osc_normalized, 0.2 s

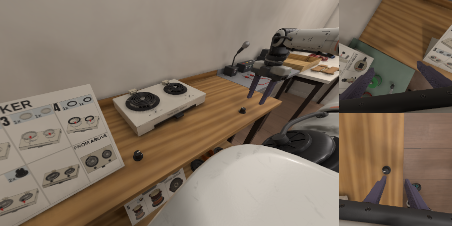R 166 -745 110, 0 1 -100, -91 41 1, 55. L 407 424 314, 34 17 -93, 35 -94 -4, 128. Base. Head -48 37. Camera 128 -64 427, 53 -59 -61, -74 -67 0

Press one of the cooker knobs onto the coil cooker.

[0.140, -0.082, -0.130, -0.016, -0.003, 0.250, 0.15, 0.000, 0.000, 0.000, 0.000, 0.000, 0.000, -1.00, 0.000, 0.000, 0.000, 0.000, 0.000]
